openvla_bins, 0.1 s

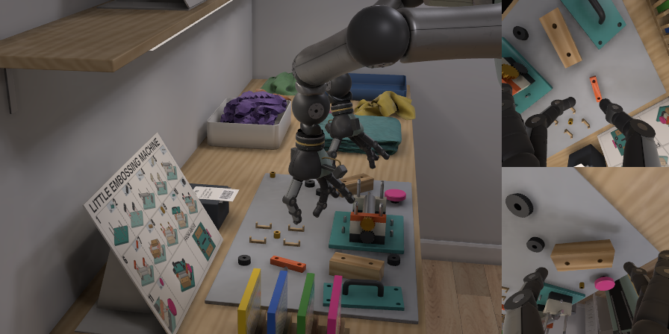R 277 2 1948, 18 98 5, 86 -19 47, 118, tips 0 -69 145, 23 102 129, 0 67 147, -23 103 129. L 122 96 1516, 1 94 35, -80 22 -57, 36, tips 0 31 145, 23 -102 129, 0 -23 146, -23 -101 131. Base. Camera 765, -1 -94 -35

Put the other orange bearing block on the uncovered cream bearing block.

128 128 128 128 128 128 239 128 128 128 128 128 128 128 128 128 128 128 128 125 142 131 128 114 122 63 128 126 128 128 128 128 128 128 128 128 128 128 128 128 128
